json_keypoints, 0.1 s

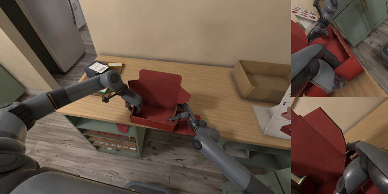R 527 -43 856, 14 98 -16, 99 -14 -2, 96, tips 16 -22 117, 30 115 118, 6 116 119, -19 116 116. L 481 149 843, 1 0 -100, 5 100 0, 6, tips 17 -32 123, 24 -54 124, 6 -53 125, -13 -41 63. Base. Head 12 50. Camera 124 15 1409, 63 13 -77, 21 -98 0
{"right": {"points": [511.0, -159.9, 875.3, 469.9, -34.5, 856.7, 584.7, -50.8, 854.5], "thumb": [16.3, -22.0, 116.6], "index": [30.1, 115.0, 118.2], "middle": [5.6, 116.2, 119.2], "ring": [-18.9, 116.1, 115.8]}, "left": {"points": [479.5, 148.6, 962.5, 481.5, 161.9, 842.6, 480.2, 136.2, 842.5], "thumb": [16.8, -31.6, 123.3], "index": [24.1, -54.2, 124.1], "middle": [5.6, -53.5, 124.6], "ring": [-13.3, -41.2, 63.1]}, "base": [0.0, 0.0, 0.000], "head": [0.207, 0.873]}

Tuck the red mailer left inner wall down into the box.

{"right": {"points": [510.4, -159.2, 872.3, 469.7, -33.5, 854.2, 584.5, -50.2, 852.4], "thumb": [14.7, -24.7, 115.5], "index": [30.0, 115.4, 118.7], "middle": [5.6, 115.9, 118.6], "ring": [-19.3, 116.0, 115.9]}, "left": {"points": [480.3, 150.7, 955.6, 480.7, 161.5, 835.7, 479.8, 141.6, 835.6], "thumb": [17.8, -40.2, 120.9], "index": [24.2, -50.3, 122.0], "middle": [5.6, -48.6, 122.2], "ring": [-13.2, -40.5, 60.9]}}
